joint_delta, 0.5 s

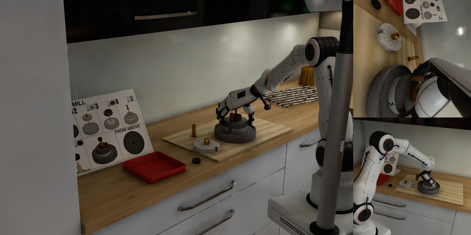R joints 13 19 103 49 36 -136, 735 -62 91, 43 -27 -86, 52 85 0, 112, tips 22 1 176, 30 134 178, 6 135 178, -18 132 173, -39 134 152. Torso joints 503. Base. Camera -901 1116 783, 84 -44 -32, -46 -89 0

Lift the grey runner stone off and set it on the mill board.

R500488494472512526481t502539499i499480502m500487499r500498500l500497501 B500500500
